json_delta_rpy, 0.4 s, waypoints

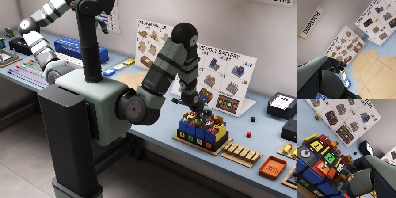R 418 -244 126, 1 1 -100, 99 -12 1, 14, tips 12 26 104, 20 53 105, 5 52 105, -8 36 47. L 434 359 401, 0 0 -100, -100 0 0, 81, tips 13 10 103, 18 -89 104, 3 -89 105, -11 -90 102. Base. Camera -822 -1018 1087, 66 57 -50, 63 -78 -6

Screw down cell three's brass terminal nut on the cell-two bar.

{"right": {"position": {"x": 1.1, "y": 1.6, "z": 0.7}, "rotation": {"roll": -0.5, "pitch": 0.1, "yaw": -37.4}, "grip": 0.00, "thumb": {"thumb_x": 3.1, "thumb_y": 13.0, "thumb_z": -4.0}, "index": {"index_x": -1.1, "index_y": -7.9, "index_z": -2.7}, "middle": {"middle_x": -0.2, "middle_y": -5.2, "middle_z": -2.1}, "ring": {"ring_x": 0.0, "ring_y": -0.7, "ring_z": 0.6}}, "left": {"position": {"x": -0.2, "y": 1.2, "z": -0.2}, "rotation": {"roll": -0.1, "pitch": 0.0, "yaw": 0.0}}, "base": {"forward": 0.0, "left": -0.1, "turn_left": 0.0}}
